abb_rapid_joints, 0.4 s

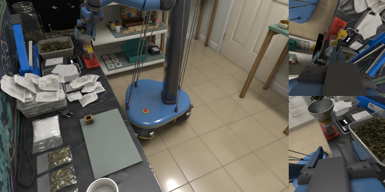R joints -9 11 58 61 -73 -105, 457 33 72, -3 85 -53, 100 3 1, 94. L joints 8 -18 127 11 -92 119, 381 212 188, 30 -16 -94, 79 59 16, 6. Torso joints 776. Base. Camera 164 1178 595, -5 -75 -66, -100 6 1
T_ROB_R: MoveAbsJ [-8.9,10.9,57.8,61.4,-73.0,-105.2], vmax, fine, tool0;
T_ROB_R: g_MoveTo 94.0;
T_ROB_L: MoveAbsJ [7.7,-18.2,126.5,11.4,-91.7,119.4], vmax, fine, tool0;
T_ROB_L: g_MoveTo 6.5;
Set_torso [775.5];
Set_base [0.0,0.0,0.0];

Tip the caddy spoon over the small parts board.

T_ROB_L: MoveAbsJ [-4.9,-19.5,129.0,-5.3,-88.8,119.3], vmax, fine, tool0;
T_ROB_L: g_MoveTo 0.0;
Set_base [0.0,0.1,0.0];
